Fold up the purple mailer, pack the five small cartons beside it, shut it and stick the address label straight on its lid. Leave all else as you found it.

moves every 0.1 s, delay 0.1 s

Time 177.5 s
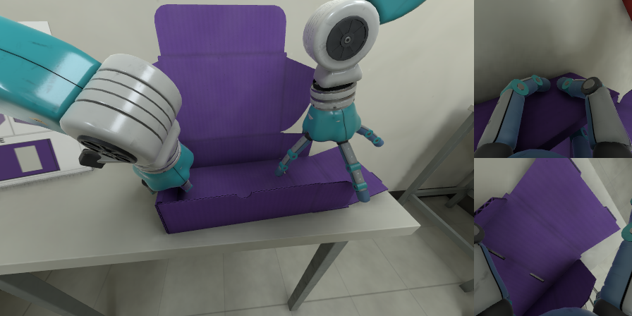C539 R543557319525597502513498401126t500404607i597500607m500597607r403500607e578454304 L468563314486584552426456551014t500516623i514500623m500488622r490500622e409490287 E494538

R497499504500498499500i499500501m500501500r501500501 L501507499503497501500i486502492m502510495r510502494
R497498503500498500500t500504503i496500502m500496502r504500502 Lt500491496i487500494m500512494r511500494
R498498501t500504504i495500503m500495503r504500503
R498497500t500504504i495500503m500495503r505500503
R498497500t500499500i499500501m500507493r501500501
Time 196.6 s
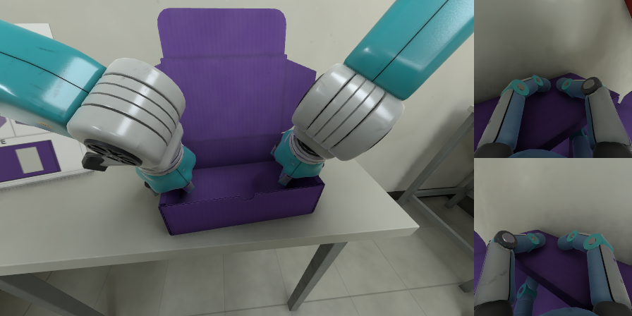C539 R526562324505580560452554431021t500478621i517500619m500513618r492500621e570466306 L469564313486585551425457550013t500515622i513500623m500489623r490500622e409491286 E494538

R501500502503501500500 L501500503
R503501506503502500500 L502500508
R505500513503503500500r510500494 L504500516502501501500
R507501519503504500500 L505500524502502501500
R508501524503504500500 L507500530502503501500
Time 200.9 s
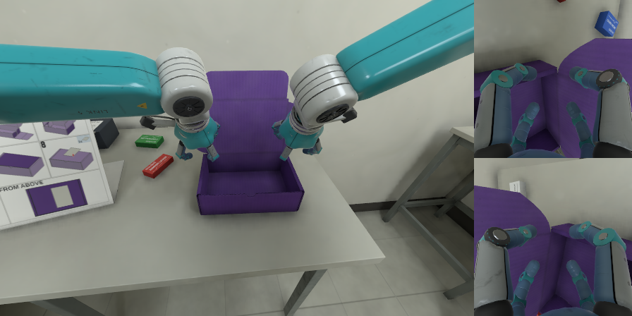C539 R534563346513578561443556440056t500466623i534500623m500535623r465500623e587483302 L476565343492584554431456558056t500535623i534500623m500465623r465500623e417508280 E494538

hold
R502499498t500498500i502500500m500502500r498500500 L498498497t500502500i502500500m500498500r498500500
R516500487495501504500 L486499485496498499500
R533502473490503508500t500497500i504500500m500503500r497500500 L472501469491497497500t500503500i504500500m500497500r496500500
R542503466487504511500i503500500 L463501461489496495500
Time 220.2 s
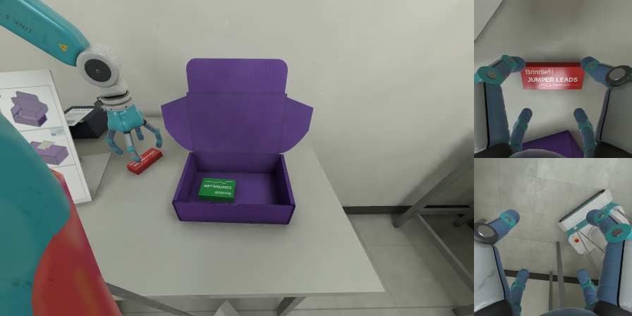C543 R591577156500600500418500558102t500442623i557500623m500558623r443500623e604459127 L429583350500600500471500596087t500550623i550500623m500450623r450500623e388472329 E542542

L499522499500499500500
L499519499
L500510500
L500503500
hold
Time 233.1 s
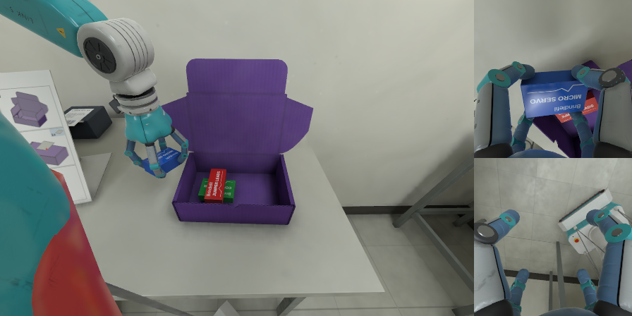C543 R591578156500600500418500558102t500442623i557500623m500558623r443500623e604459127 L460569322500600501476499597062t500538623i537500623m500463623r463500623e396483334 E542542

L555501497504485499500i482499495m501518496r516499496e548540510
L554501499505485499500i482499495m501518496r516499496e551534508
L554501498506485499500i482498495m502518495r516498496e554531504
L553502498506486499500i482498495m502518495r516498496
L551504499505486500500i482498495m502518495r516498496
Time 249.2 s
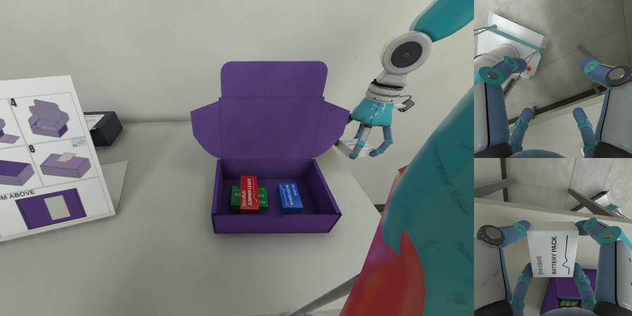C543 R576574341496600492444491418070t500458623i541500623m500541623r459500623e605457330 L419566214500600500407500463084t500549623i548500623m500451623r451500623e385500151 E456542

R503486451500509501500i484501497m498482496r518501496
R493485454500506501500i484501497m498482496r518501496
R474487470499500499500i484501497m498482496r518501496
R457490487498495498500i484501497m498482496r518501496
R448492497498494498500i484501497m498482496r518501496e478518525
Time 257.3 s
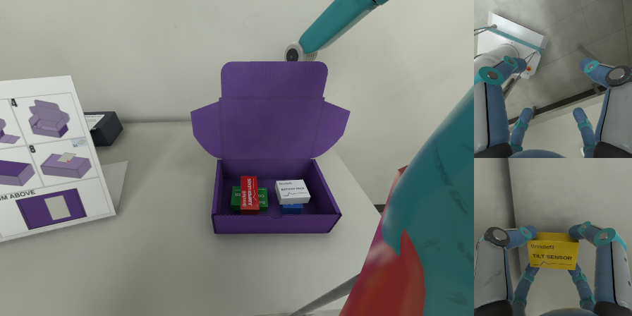C543 R544584402499599511438508422055t500466623i534500622m500534622r466500623e568483347 L419566214500600500407500463084t500549623i548500623m500451623r451500623e386500151 E456542

hold
hold
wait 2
R501498499
hold
hold
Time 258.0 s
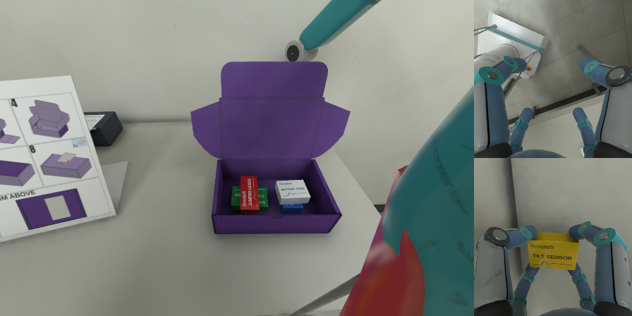C543 R544583402499599510438508422055t500466623i534500622m500534622r466500623e568482347 L419567214500600500407500463084t500549623i548500623m500451623r451500623e386500151 E456542

hold
R512492482498494499500
R524486465496488498500
R530483457495485498500
R529483457495485498500
R528484458495486498500e529473489
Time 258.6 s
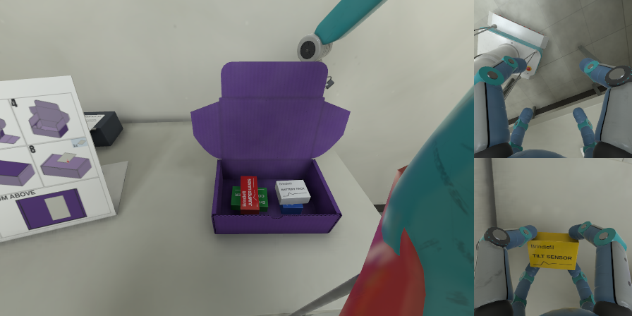C543 R552579390501600506450505413055t500466623i534500622m500534622r466500623e579472346 L419567214500600500407500463084t500549623i548500623m500451623r451500623e385500151 E456542

R527485458495487498500
R527484456496490499500
R526484455497494500500
R523485455499498502500
R522486454500502503500
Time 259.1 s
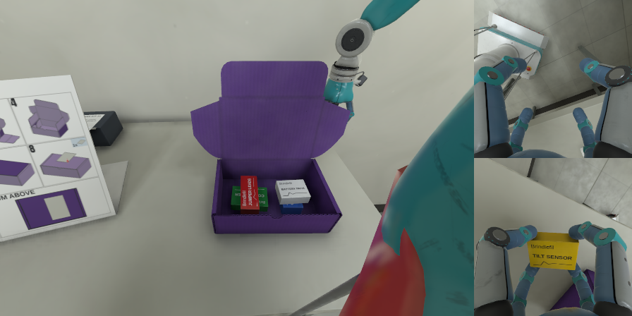C543 R567571367502600499469500405055t500466623i534500622m500534622r466500623e596459337 L419566214500600500407500463084t500549623i548500623m500451623r451500623e385500151 E456542

R522485453500503503500
R521485453500504503500
R521485453500504503500
R518486452500505503500
R503491454500508501500
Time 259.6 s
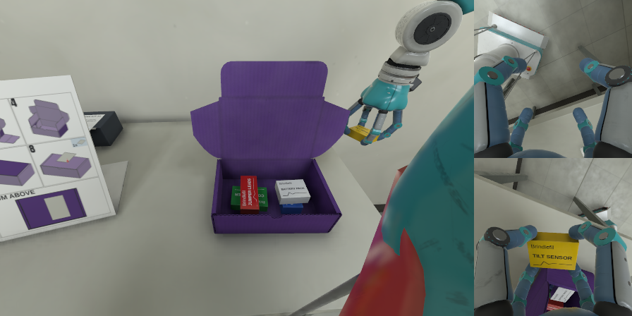C543 R578563342497600500464499407055t500466623i534500622m500534622r466500623e611448321 L419566214500600500407500463084t500549623i548500623m500451623r451500623e385500151 E456542

R486497459498512499500
R469503470496514497500
R457508481496515496500
R451510488496515496500e464525544
R450509489497513497500e458525542
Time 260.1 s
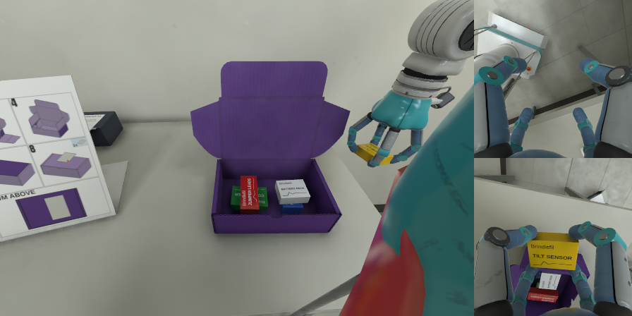C543 R568563323499600497445497416055t500466623i534500622m500534622r466500623e609450324 L419566214500600500407500463084t500549623i548500623m500451623r451500623e385500151 E456542

R449506491500509498500e454524537
R449504491502506499500
R448502493504503500500
R448501494505501501500
R448501494506500501500
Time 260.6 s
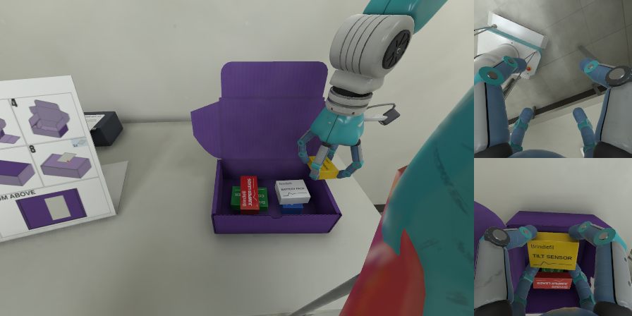C543 R540567318502600497433499426055t500466623i534500622m500534622r466500623e586464343 L419567214500600500407500463084t500549623i548500623m500451623r451500623e385500151 E456542

R448501494506500501500
R448501493506500501500
R451503494505500501500
R462514495504500501500
R475525497503500501500
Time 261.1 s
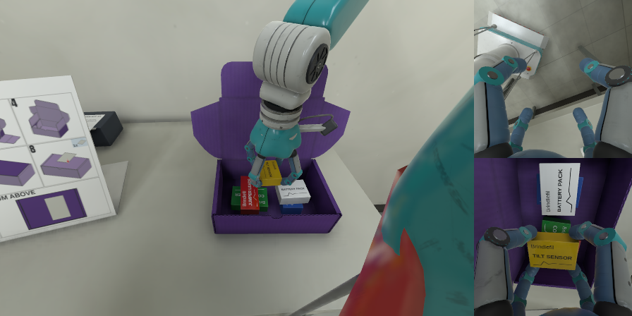C543 R512569315501600508433506426055t500466623i534500622m500534622r466500623e558475349 L419567214500600500407500463084t500549623i548500623m500451623r451500623e386500151 E456542

R489527498e481523495
R497522499t500507498i489500497m500489497r511500497e491515497
R501512499t500503499i496500499m500496499r504500499
Rt500499500i501500500m500501500r499500500
R501499500t500498500i502500500m500502500r498500500
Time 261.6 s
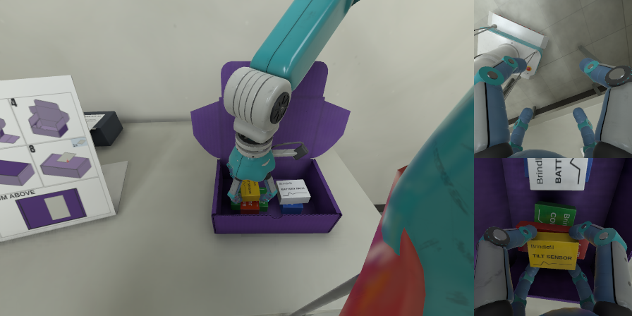C543 R505580315500599510433508426056t500465623i534500622m500535622r466500623e549484348 L419566214500600500407500463084t500549623i548500623m500451623r451500623e386500151 E456542

Rt500497500i503500500m500503500r497500500
Rt500496500i504500500m500504500r496500500
Rt500491500i509500500m500509500r491500500
Rt500493500m500507500
Rr495500500
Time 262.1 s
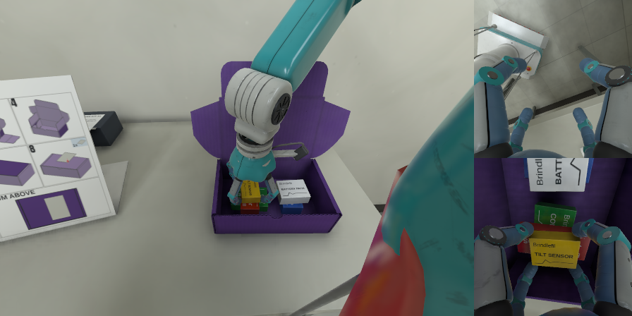C543 R506580315500599510433508426067t500460623i540500623m500540623r460500623e549484348 L419566214500600500407500463084t500549623i548500623m500451623r451500623e386500151 E456542

hold
hold
Ri500500501m500500501
hold
hold
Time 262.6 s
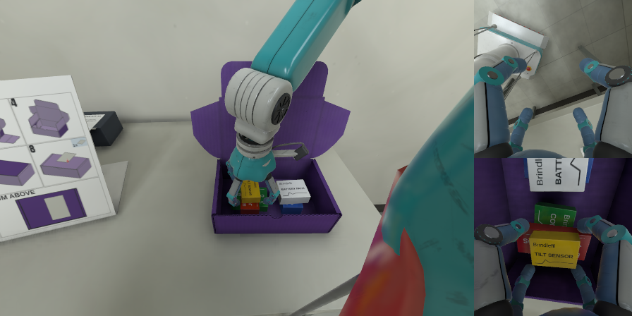C543 R506580315500599510433508426076t500455623i545500623m500545623r456500623e549484348 L419566214500600500407500463084t500549623i548500623m500451623r451500623e385500151 E456542

R500481500
R500465499500499500500
R501459498500493499500
R502460497499488499500t500504501i496500500m500496500r504500501
R502463496498485499500t500505501i495500500m500495500r505500501
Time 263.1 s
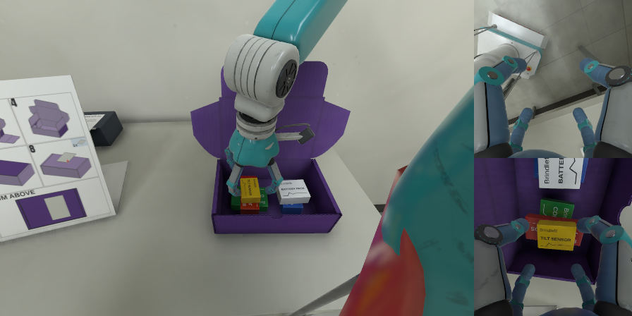C543 R506569314500599510436508423076t500455623i545500623m500545623r456500623e551476349 L419566214500600500407500463084t500549623i548500623m500451623r451500623e385500151 E456542

R502466495498484499500t500505500i495500500m500495500r505500500
R502468495498484498500t500505500i495500500m500495500r505500500
R502468496498483498500t500504499i494500499m500494499r506500499
R502468496498483499500t500511497i484500496m500484496r516500496
R502470496499485499500t500504499i495500499m500495499r505500499e504473497
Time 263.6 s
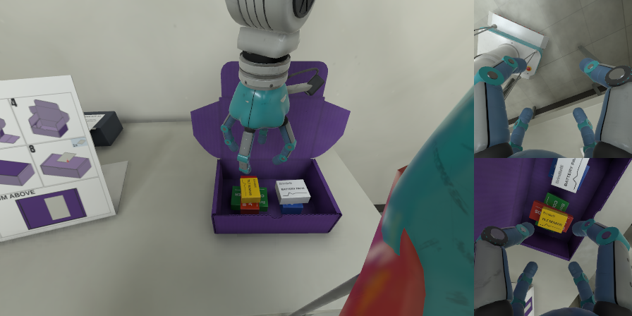C543 R506551312500600507462506408062t500462623i538500623m500538623r462500623e554461349 L419566214500600500407500463084t500549623i548500623m500451623r451500623e386500151 E456542

R502481497499491499500t500498501i503500501m500503501r497500501e501484497
hold
hold
R500499500500500500500
hold
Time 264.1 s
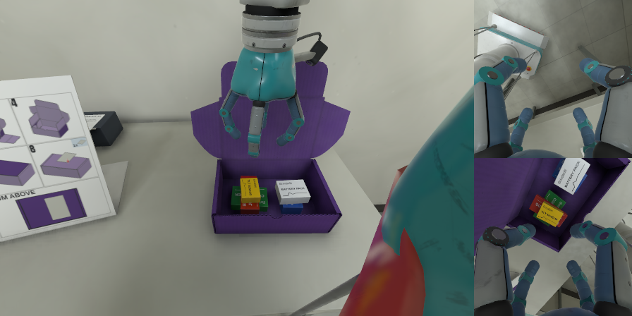C543 R507543311500600505475505403059t500463623i536500623m500536623r464500623e556454348 L419566214500600500407500463084t500549623i548500623m500451623r451500623e385500151 E456542

L501499500
L503499501500502498500
R501499500 L506498502501504496500
L509497503502506495500
L512497505502507493500
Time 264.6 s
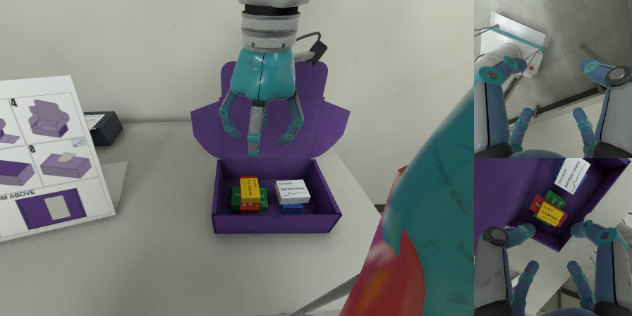C543 R507543311500600505476505403060t500463623i537500623m500536623r464500623e556454348 L420566215503600500406503466084t500549623i548500623m500451623r451500623e385500151 E456542

L516496507502509491500
L518495508503511489500e497497506
L520493510505512487500e496495504
L523490511507513486500e497496505
L526488512508514485500e498499506
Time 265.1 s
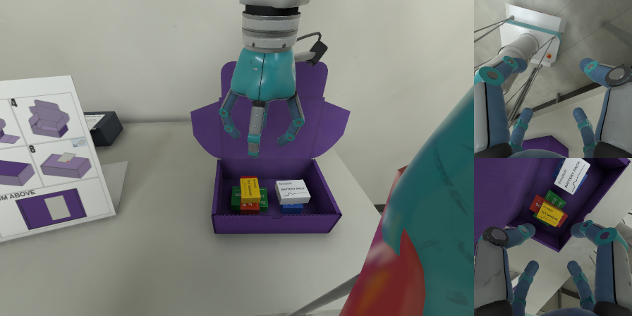C543 R507543311500600505476505403060t500463623i537500623m500536623r464500623e556454348 L429564219521598504404522484084t500549623i548500623m500451623r451500623e385499154 E456542

L527485514510515484500e498498507
L527481517512515482500e497497507
L527478519514514482500e497497508
L527474522517513482500e497498508
L526470524520511482500e497496508
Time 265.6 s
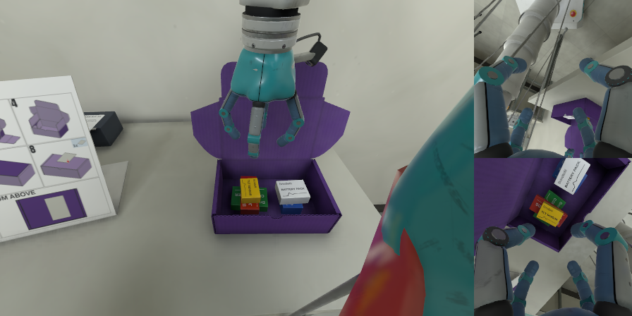C543 R507543311500600505475505403060t500463623i537500623m500536623r464500623e556455348 L444556227552585512415550516084t500549623i548500623m500451623r451500623e383498158 E456542

L523467526522509482500e497495510
L519463529523507483500e496495510
L515461531525504485500e497496510
L510459534526501487500e497495510
L505458536527498488500e497495511
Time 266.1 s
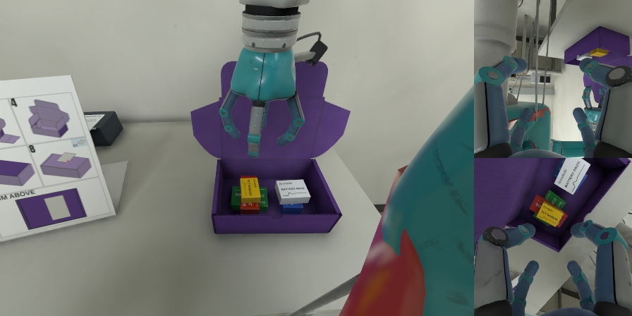C543 R507543311500600505476505403060t500463623i537500623m500536623r464500623e556454348 L456537243577555531437559551084t500549623i548500623m500451623r451500623e381495163 E456542

L499458539527494490500e497495511
L492461540526490494500e498495512
L486464540524487497500e498495511
L480467540522484500500e498494511
L475472540519482503500e498494512
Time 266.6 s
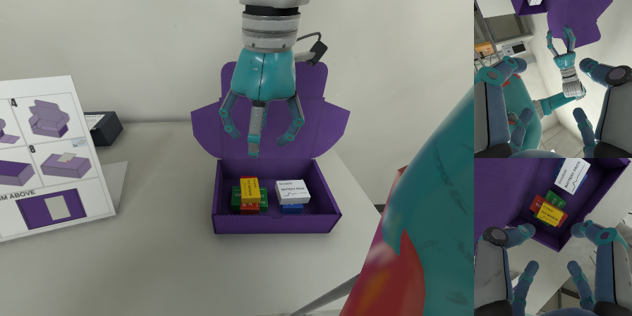C543 R507543311500600505476505403060t500463623i537500623m500536623r464500623e556454348 L454516265577522560437539567084t500549623i548500623m500451623r451500623e379492169 E456542

L471478538515480507500e498493512
L468485536511479510500e498493512
L465491533507479513500e498492512
L464498528503480516500e498492511
L464504523498481518500e498492510
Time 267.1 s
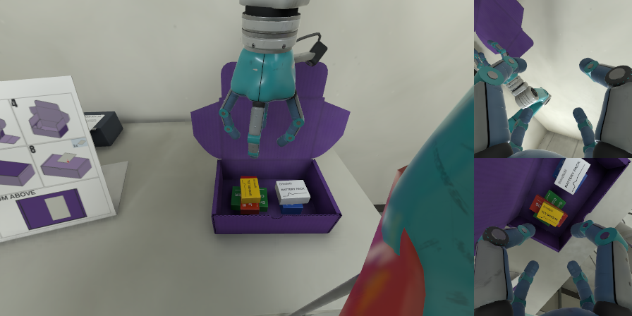C543 R507543311500600505476505403060t500463623i537500623m500536623r464500623e556454348 L437506286548513587412513546084t500549623i548500623m500451623r451500623e378488176 E456542

L466508518494483519500e499492512
L468513512490486521500e499491511
L471517506486489521500e499490511
L475519501483492521500e499490511
L479521496481496520500e500492511
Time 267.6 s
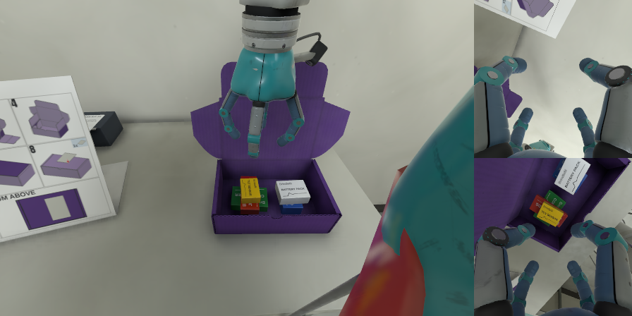C543 R507543311500600505476505403060t500463623i537500623m500536623r464500623e556454348 L417512295513536592404483521084t500549623i548500623m500451623r451500623e377483182 E456542

L483521491479500519500e500489511
L487520487478503517500e500490510
L491518483477505515500e500491509
L494516481477507513500e500492508
L497513479478510512500e500491507
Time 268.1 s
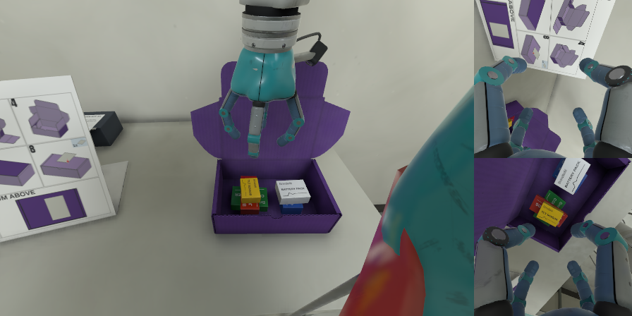C543 R507543311500600505475505403060t500463623i537500623m500536623r464500623e556454348 L408525290496569572414461533084t500549623i548500623m500451623r451500623e377478187 E456542

L500511478478512509500e501491509
L502509477479512507500e501492508
L504506477481513506500e501493507
L505503478483513504500e501493506
L505502480484512502500e501494506
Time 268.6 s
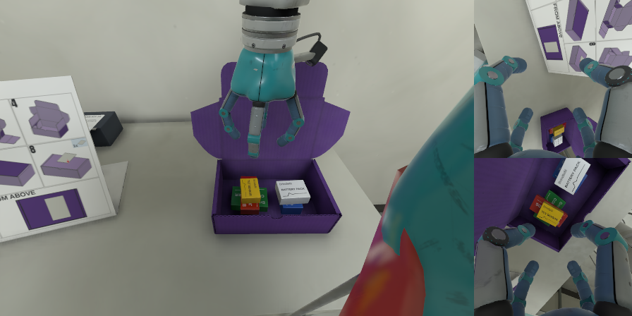C543 R507543311500600505476505403060t500463623i537500623m500536623r464500623e556454348 L408532277495591542431467564084t500549623i548500623m500451623r451500623e378473191 E456542

L505500482486512501500e501496505
L505499484488511501500
L505498486490509500500
L504498488491507500500
L503498490493506500500
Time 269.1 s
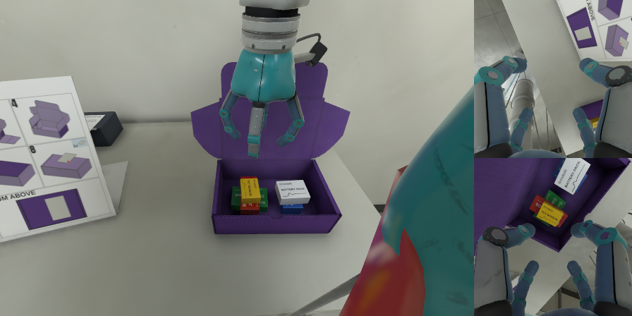C543 R507543311500600505475505403060t500463623i537500623m500536623r464500623e556455348 L410533267499598519447484583084t500549623i548500623m500451623r451500623e378471193 E456542

L503498493495505500500
L502498496
L501498498
hold
hold
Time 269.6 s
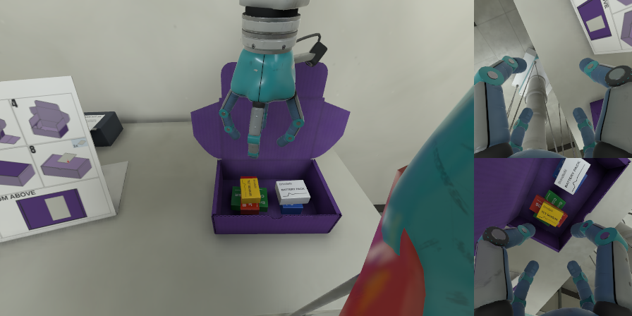C543 R507543311500600505476505403060t500463623i537500623m500536623r464500623e556455348 L411532264500599511453490588084t500549623i548500623m500451623r451500623e378469194 E456542

hold
hold
hold
L501498499
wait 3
B498500496
B490500483
B481500465
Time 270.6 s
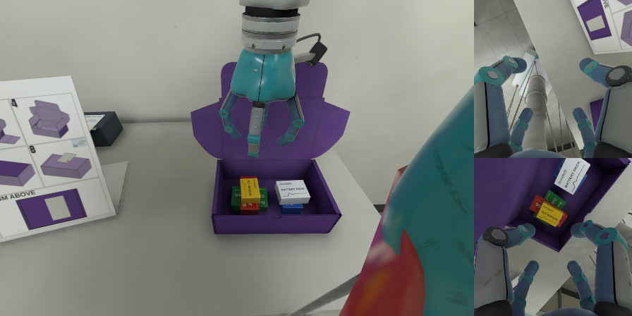C543 R507543311500600505476505403060t500463623i537500623m500536623r464500623e556455348 L411532264500599511453490588084t500549623i548500623m500451623r451500623e378469194 E456542

L504497497500501500500 B476500453
R504498497 L503497498 B477499452
B483497461
B493496474
B498497480
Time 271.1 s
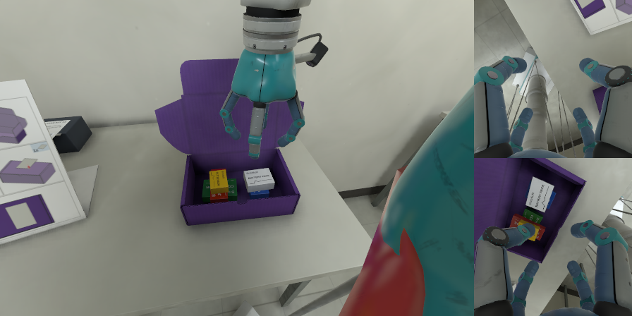C542 R507543311499600505476505403060t500463623i537500623m500536623r464500623e555455349 L411532264501599511454490588084t500549623i548500623m500451623r451500623e377470195 E456542

B500496476
B500496466
B500495456
B499493447
B499492438
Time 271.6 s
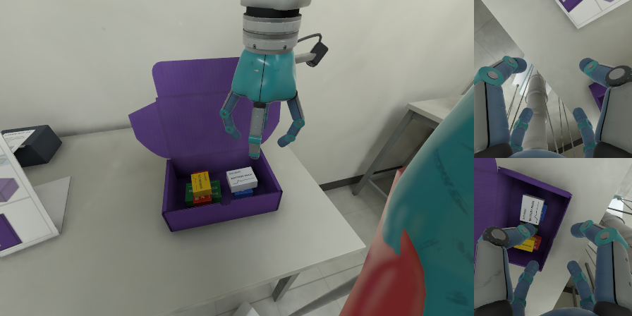C542 R507543311500600505475505403060t500463623i537500623m500536623r464500623e556455349 L411532264501599511454490588084t500549623i548500623m500451623r451500623e378469195 E456542

L501499501 B499490431
B498488431
R501499500 B498485431
B498483428
B498480430
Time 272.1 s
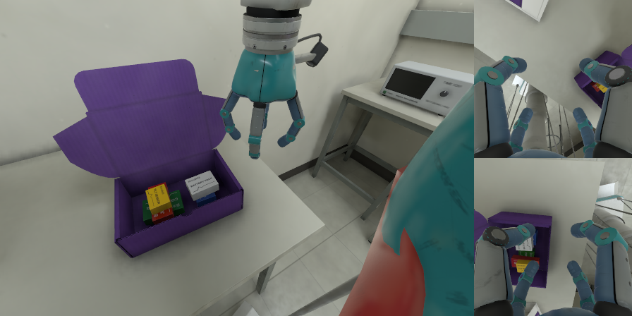C543 R507543311500600505476505403060t500463623i537500623m500536623r464500623e556455348 L411532264501599511454491588084t500549623i548500623m500451623r451500623e378469195 E456542

R500499501 B497477439
B497474446
B497472452
B497470463
B496468473
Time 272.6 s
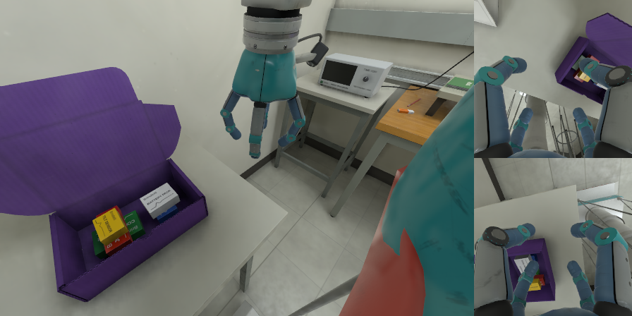C543 R507543311500600505476505403060t500463623i537500623m500536623r464500623e556455349 L412532265501599511454491588084t500549623i548500623m500451623r451500623e378470195 E456542

L500499498 B497467479
R501498498
hold
hold
hold
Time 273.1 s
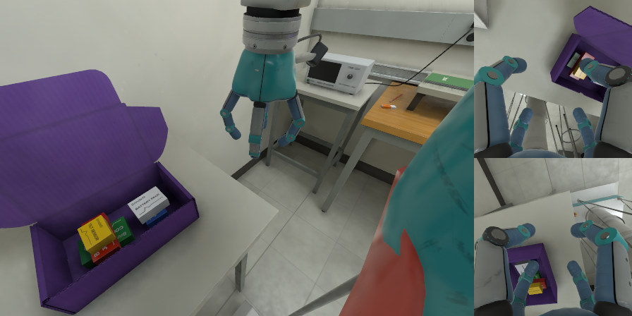C543 R507543311500600505475505403060t500463623i537500623m500536623r464500623e556455348 L411532264501599511454491588084t500549623i548500623m500451623r451500623e378469194 E456542

hold
L501498499
hold
hold
hold
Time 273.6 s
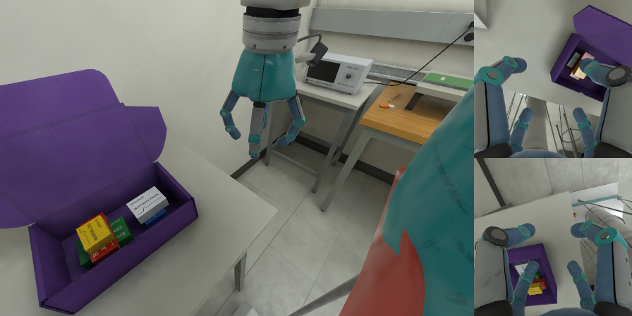C543 R507543311500600505476505403060t500463623i537500623m500536623r464500623e556455348 L411532264501599511454491588084t500549623i548500623m500451623r451500623e378469194 E456542

hold
B500500500 E508500
E531500
E564500
R499499499 L500498497 E596500
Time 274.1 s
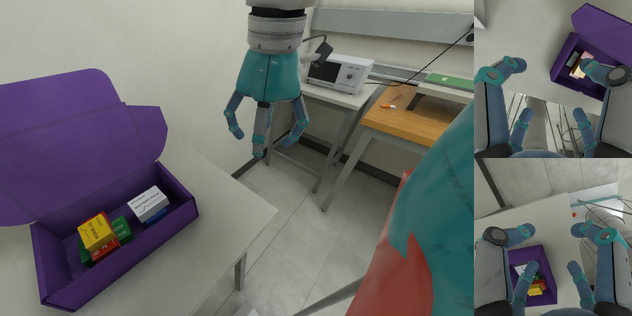C543 R510543311500600505472505404060t500463623i537500623m500536623r464500623e561455346 L413532267501599511457491590084t500549623i548500623m500451623r451500623e377469199 E458542

R497499500500499500500 L498499498500499500500 E616500
E617500
E600500
R502498497 L502498498 E568500
R502499498500501500500 L502499500500501500500
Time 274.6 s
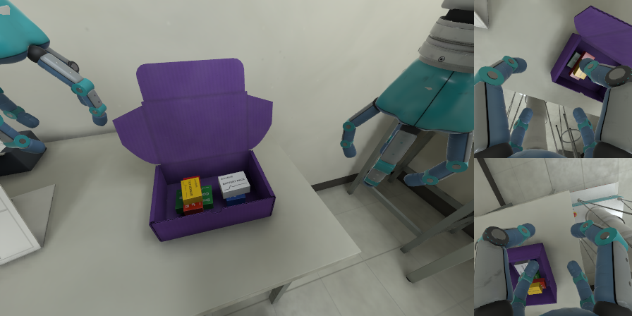C543 R550543293502600504426505432060t500463623i537500623m500536623r464500623e612455296 L445532306507599509510491599084t500549623i548500623m500451623r451500623e378469266 E490542

hold
hold
hold
hold
hold
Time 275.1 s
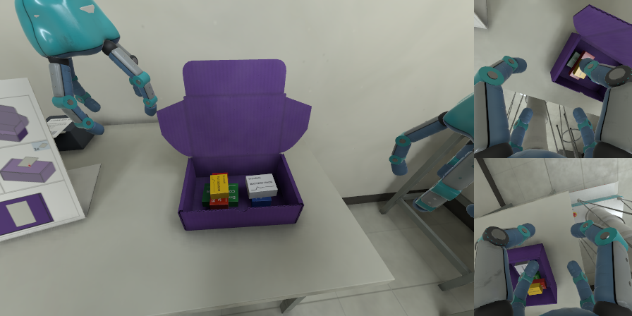C543 R558543285503600504418505443060t500463623i537500623m500536623r464500623e620455281 L455532312508599508523491597084t500549623i548500623m500451623r451500623e384469281 E497542

R497497512500492500500t500502500i498500500m500498500r502500500 L501499507499501500500t500499500i498500500m500502500r502500500
R493495524499485500500t500503499i495500499m500495499r505500499 L501500513499502501500t500491500i491500500m500510500r509500500
R490495528499482500500t500511497i484500496m500484496r516500496 L501500516499502501500t500497500i495500500m500505500r505500500
R490495528499482501500t500503499i495500499m500495499r505500499 L501500516498502501500t500490499i485500498m500515498r515500498
R491495528499482501500t500510498i487500496m500487496r513500496 L502500515498502501500t500495500i495500500m500505500r505500500
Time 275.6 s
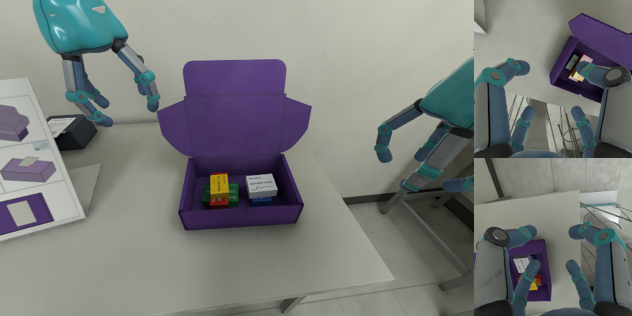C543 R556542293502600503429504429050t500468622i531500622m500531622r469500622e617453283 L456532317507600506525492597073t500543623i543500623m500457623r457500623e387470283 E497542

R491495528499482500500t500497502i506500502m500506502r494500502 L501500515499502502500t500490500i495500500m500505500r505500500
R491494528499482500500r493500502 L501500515499502502500t500496501i496500501m500503501r504500501
R491494528499482500500 L501500515499502501500t500496501m500504501
R491495529499482501500 L502500515498502501500t500494499i490500498m500510498r510500498
R491495528499482501500t500499500 L502499516498502501500t500484495i478500493m500522493r521500493
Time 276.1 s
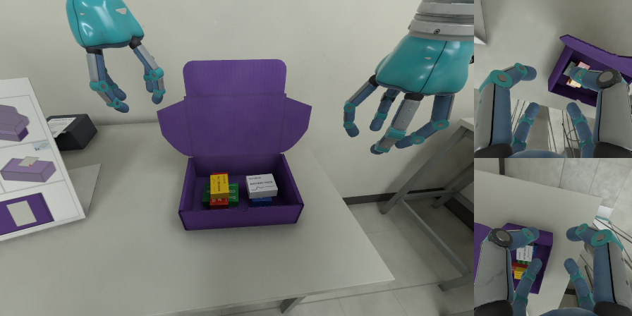C543 R551540309501600501456502410049t500468623i531500623m500531623r469500623e611452288 L456533326505600503529496596056t500534623i534500623m500465623r466500623e393471286 E497542

R491495527499482500500e486502509 L501499515499502501500t500500499i501500500m500500501r499500500
R490494528499482500500e483501510 L501500515499502501500t500505501m500493502
R490494528499482501500e485504509 L501501515499502501500
R491495528499482501500e484505509 L502500515499503501500
R492496527499482500500 L502500515498503502500t500501501
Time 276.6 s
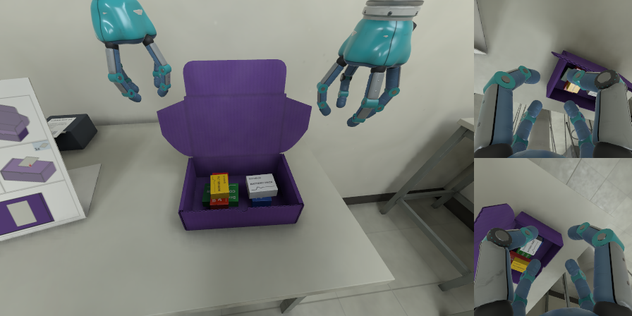C543 R546538325500600499488499401051t500467623i532500623m500532623r468500623e603454293 L457534334503600499532500595049t500532622i531500623m500469623r469500622e400472290 E497542

R491494528500481500500 L501500514498502501500
R491495527500482501500 L501502510498502501500
R491495527499482501500 L502505507498503500500
R491495528499482500500 L503507504497504500500
R490498526498482500500 L502508503497504500500
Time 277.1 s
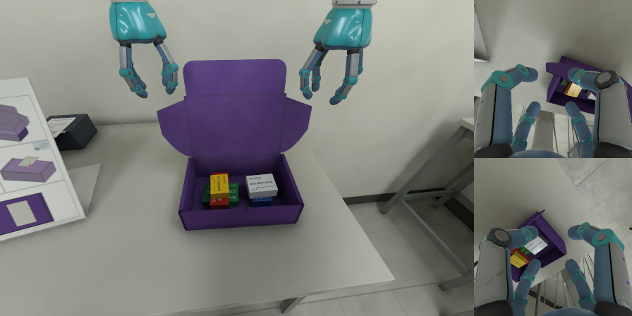C543 R541536340499600497522497402051t500467623i532500623m500532623r468500623e594458297 L458536341501600495537504593052t500533623i533500623m500467623r467500623e407473292 E497542

R491507518496483500500 L501508503497504500500
R493514508494485501500 L502507502497504500500
R496511502495491501500 L502503501498502500500
hold
L500498499500500500500
